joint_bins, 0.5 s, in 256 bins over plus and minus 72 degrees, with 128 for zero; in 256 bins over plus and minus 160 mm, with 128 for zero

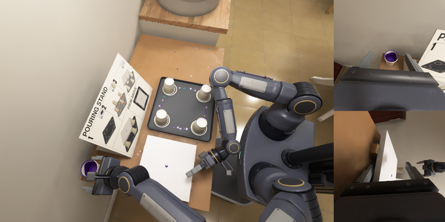R joints -1 94 43 115 -9 -64 18, 377 229 60, 58 77 -27, 17 22 96, 92. L joints 31 45 33 76 81 -28 65, 731 381 209, 80 20 -57, 24 -97 0, 92. Torso joints 514. Base. Camera 471 313 838, 14 -39 -91, -93 -37 2

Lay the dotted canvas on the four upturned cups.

127 129 129 126 128 129 128 213 128 128 128 128 128 128 128 213 128 128 128 128
